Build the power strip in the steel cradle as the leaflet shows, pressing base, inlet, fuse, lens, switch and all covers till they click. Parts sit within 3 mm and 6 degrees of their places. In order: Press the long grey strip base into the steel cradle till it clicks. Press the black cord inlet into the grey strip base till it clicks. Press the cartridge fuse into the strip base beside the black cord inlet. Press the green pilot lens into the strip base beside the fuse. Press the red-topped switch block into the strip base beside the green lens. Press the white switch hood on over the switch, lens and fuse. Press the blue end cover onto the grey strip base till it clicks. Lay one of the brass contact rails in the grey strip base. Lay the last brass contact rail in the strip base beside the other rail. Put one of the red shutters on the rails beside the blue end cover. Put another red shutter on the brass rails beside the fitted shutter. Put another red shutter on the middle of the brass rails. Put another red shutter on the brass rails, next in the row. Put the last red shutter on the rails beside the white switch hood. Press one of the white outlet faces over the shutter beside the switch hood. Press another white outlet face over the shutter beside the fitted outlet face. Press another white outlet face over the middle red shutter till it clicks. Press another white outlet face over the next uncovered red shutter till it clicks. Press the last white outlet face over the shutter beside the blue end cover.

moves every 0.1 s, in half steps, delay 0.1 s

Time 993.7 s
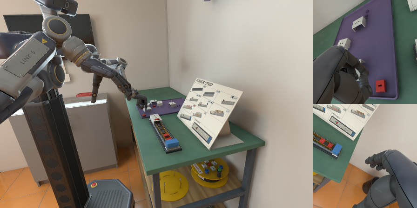C519 R459539374500600500599500517096t515488623i521606624m504606625r487607622l472604602e402533313 L471603511507600506424509436007t519464609i515426629m506457575r490460566l478461560e428525560

Lt499528500
Lt499512497
hold
hold
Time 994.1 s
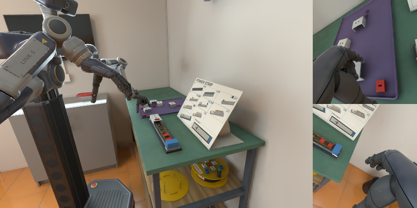C519 R459539374500600500599500517096t515488623i521606624m504606625r487607622l472604602e402533313 L471603511507600506424509436069t515510623i515395624m506457575r490460566l478461560e428525560

hold
hold
Le479526505
Le454556508
Le440574506
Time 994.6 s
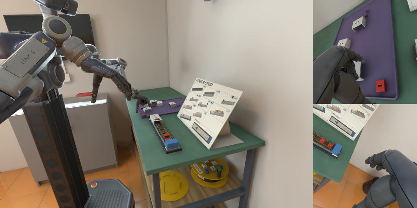C519 R460540374500600500599500517096t515488623i521606624m504606625r487607622l472604602e402533313 L471603511506600506424509436072t515513623i515395624m506457575r490460566l478461560e423531561

Le437578498
Le439578490
Le438578482
Le440576474
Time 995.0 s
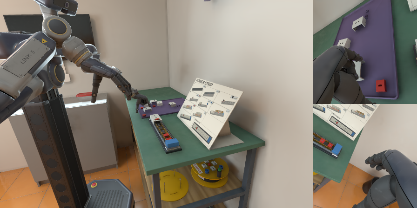C519 R459539374500600500599500517096t515488623i521606624m504606625r487607622l472604602e402533313 L471603511506600506424508436072t515513623i515395624m506457575r490460566l478461560e413544560

Le442572467
L498500501e445570461
Le446568455
Le448566448
